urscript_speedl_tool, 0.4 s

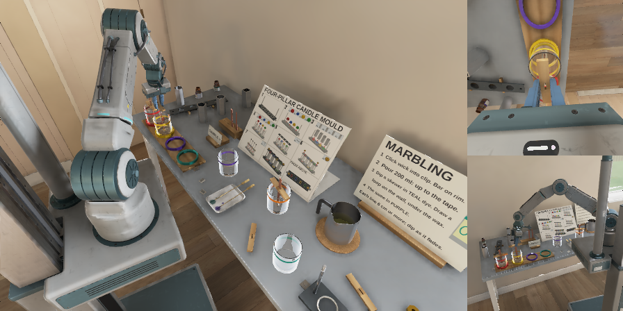R -355 614 1081, -14 97 20, -81 0 -58, 17. Base. Camera 784, -2 65 76, 100 2 0

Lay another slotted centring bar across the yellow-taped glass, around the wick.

speedl(in_tool([0.003, -0.001, 0.014, 0.00, 0.00, 0.00]), a=5)
rq_move(229)
set_base([0.000, 0.000, 0.000])
